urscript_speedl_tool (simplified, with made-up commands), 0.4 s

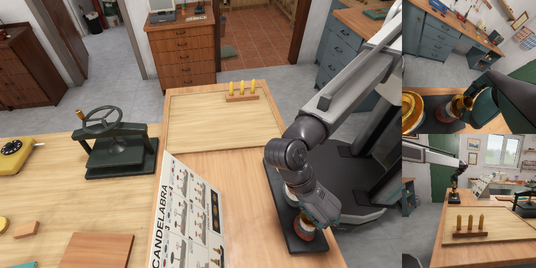R 246 591 245, 0 100 0, 81 0 -59, 26, tips 15 25 122, 23 64 123, 6 67 122, -9 31 78, -18 32 70. Base. Camera 1532, -7 72 69, 100 9 0

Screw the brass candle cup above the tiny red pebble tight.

speedl(in_tool([0.000, -0.001, 0.000, 0.00, 0.00, 0.00]), a=5)
rq_move(243)
set_thumb([0.010, 0.061, -0.036])
set_index([-0.005, -0.042, -0.013])
set_middle([-0.002, -0.034, -0.012])
set_ring([0.000, -0.002, -0.008])
set_little([0.003, -0.005, -0.014])
set_base([0.000, 0.000, 0.000])
